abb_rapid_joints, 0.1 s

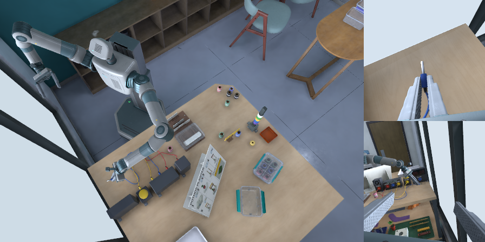R joints 155 26 128 133 64 88 -152, 411 -330 309, 50 84 -21, 78 -54 -33, 128. L joints 106 56 -124 94 -75 40 -12, 708 344 69, 37 -33 -87, -67 -74 0, 13. Torso joints 639. Base. Camera 739 950 1786, -35 -21 -91, -48 88 -2
T_ROB_R: MoveAbsJ [155.2,25.7,128.2,133.4,64.0,87.6,-152.2], vmax, fine, tool0;
T_ROB_R: g_MoveTo 128.0;
T_ROB_L: MoveAbsJ [106.2,55.8,-123.8,93.8,-75.4,39.8,-12.1], vmax, fine, tool0;
T_ROB_L: g_MoveTo 12.6;
Set_torso [638.7];
Set_base [0.0,0.0,0.0];

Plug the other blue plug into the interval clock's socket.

T_ROB_L: MoveAbsJ [106.9,55.6,-124.3,97.1,-88.2,39.2,9.7], vmax, fine, tool0;
T_ROB_L: g_MoveTo 0.0;
Set_base [-0.1,-0.1,0.0];
